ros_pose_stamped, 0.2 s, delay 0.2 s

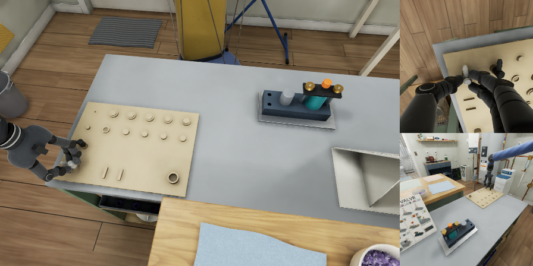R 855 -686 51, 2 21 -98, -81 58 11, 9, tips 0 -17 177, 15 14 179, -15 15 179. Base. Camera 1214 -357 704, -47 11 -88, 26 96 -2
pose: {position: {x: 0.8549, y: -0.6859, z: 0.0513}, orientation: {x: -0.450, y: 0.887, z: 0.089, w: 0.054}}
gripper: {position: 0.0090}
thumb: {thumb_x: 0.0000, thumb_y: -0.0172, thumb_z: 0.1771}
index: {index_x: 0.0152, index_y: 0.0136, index_z: 0.1790}
middle: {middle_x: -0.0152, middle_y: 0.0150, middle_z: 0.1789}
base: {forward: 0.0000, left: 0.0000, turn_left: 0.000}

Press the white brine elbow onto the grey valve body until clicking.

pose: {position: {x: 0.8557, y: -0.6859, z: 0.0532}, orientation: {x: -0.450, y: 0.887, z: 0.089, w: 0.054}}
gripper: {position: 0.0000}
thumb: {thumb_x: 0.0000, thumb_y: 0.0014, thumb_z: 0.1692}
index: {index_x: 0.0152, index_y: 0.0013, index_z: 0.1731}
middle: {middle_x: -0.0152, middle_y: 0.0016, middle_z: 0.1731}
base: {forward: 0.0000, left: 0.0001, turn_left: 0.000}
